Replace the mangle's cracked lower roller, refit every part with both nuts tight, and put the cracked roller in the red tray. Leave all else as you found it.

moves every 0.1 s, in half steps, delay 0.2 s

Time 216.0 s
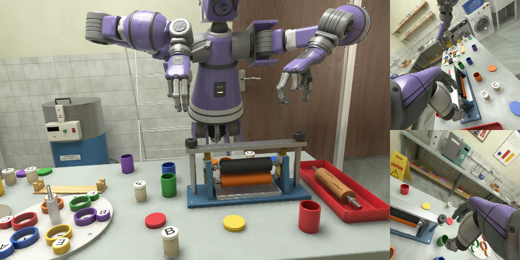C516 R489531427500600500489500401050t515514624i524579625m506579625r490540566e420473477 L569531432500600500595500532050t515486624i523420625m506421625r490460566e639483494

R495498519 L502500521501490502500
R498500505
R499502498500500500500
L501500497502500499500
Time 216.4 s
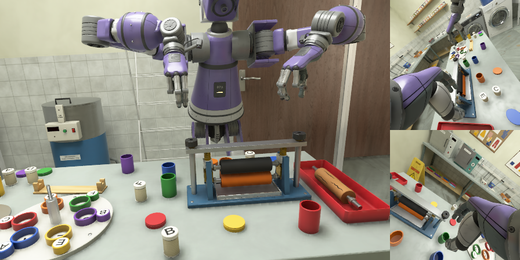C516 R487529433500600500505500400050t515514624i524579625m506579625r490540566e414474483 L570529438499600500588501547050t515486624i523420625m506421625r490460566e642483501

hold
hold
hold
hold
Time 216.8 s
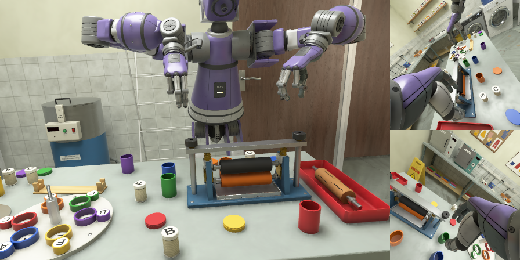C516 R487529433500600500506500400050t515514624i524579625m506579625r490540566e414475483 L570529438500600500588500547050t515486624i523420625m506421625r490460566e642483501

hold
hold
hold
hold
